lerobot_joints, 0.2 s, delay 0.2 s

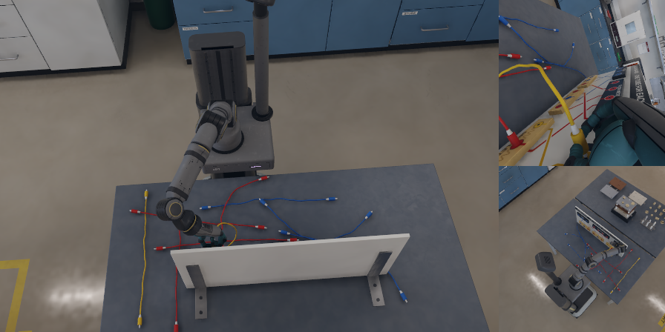R joints 3 41 -26 59 60 87 -131, 592 -39 231, 38 3 -92, -8 100 0, 3, tips 15 27 90, 16 48 91, 5 38 52. Torso joints 574. Base. Camera 1160 81 1574, -54 0 -84, 6 100 -3
{"j1.pos": 2.9, "j2.pos": 41.2, "j3.pos": -26.3, "j4.pos": 58.6, "j5.pos": 59.6, "j6.pos": 87.2, "j7.pos": -131.0, "grip.pos": 3, "thumb_x.pos": 15.0, "thumb_y.pos": 27.4, "thumb_z.pos": 90.2, "index_x.pos": 16.2, "index_y.pos": 47.8, "index_z.pos": 91.1, "middle_x.pos": 5.4, "middle_y.pos": 37.6, "middle_z.pos": 52.3, "t1.pos": 573.9, "forward.pos": 0.0, "left.pos": 0.0, "turn_left.pos": 0.0}

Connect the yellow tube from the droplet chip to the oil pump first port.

{"j1.pos": 4.0, "j2.pos": 43.8, "j3.pos": -25.6, "j4.pos": 54.9, "j5.pos": 60.3, "j6.pos": 87.5, "j7.pos": -131.1, "grip.pos": 0, "thumb_x.pos": 17.4, "thumb_y.pos": 41.7, "thumb_z.pos": 82.9, "index_x.pos": 18.1, "index_y.pos": 34.0, "index_z.pos": 82.2, "middle_x.pos": 5.4, "middle_y.pos": 37.7, "middle_z.pos": 52.2, "t1.pos": 573.9, "forward.pos": 0.1, "left.pos": 0.1, "turn_left.pos": 0.0}
